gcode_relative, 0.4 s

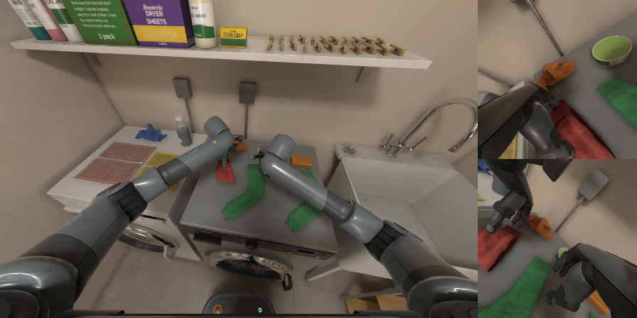R 599 -108 958, 0 1 -100, 100 2 0, 37, tips 16 20 123, 26 74 125, 6 74 125, -15 74 121. L 660 69 931, -25 -1 -97, -97 -5 25, 77, tips 17 0 124, 28 -94 125, 6 -94 125, -17 -92 122. Base. Head 0 46. Camera 131 0 1477, 70 0 -72, 0 -100 0

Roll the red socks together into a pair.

T2 G91 G1 X-8.2 Y-0.8 Z5.4 A0.0 B-4.6 C0.3 S96.0
T2 M100 (thumb) -0.1 5.4 -1.4
T2 M100 (index) -0.1 -4.9 -1.1
T2 M100 (middle) 0.0 -5.4 0.1
T2 M100 (ring) -0.4 -6.4 -0.3
